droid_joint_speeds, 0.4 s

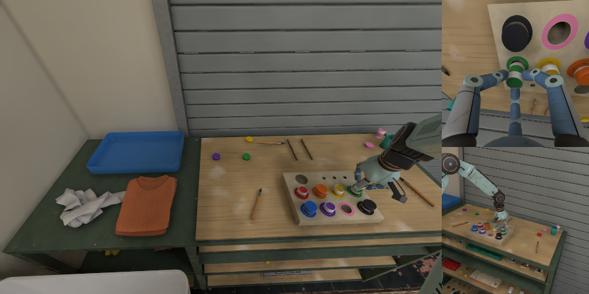R joints 36 16 106 12 36 -103, 408 -301 95, 20 -12 -97, 52 85 0, 27, tips 0 -22 146, 18 10 146, -19 11 146. Torso joints 167. Base. Camera 62 206 622, 73 -3 -69, -5 -100 0

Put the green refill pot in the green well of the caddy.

[-0.03, 0.07, -0.01, -0.05, -0.03, 0.05, 0.91, 0.000, 0.000, 0.000, 0.000, 0.000, 0.000, 0.000, 0.000, 0.000, 0.000, 0.000, 0.000, 0.000]
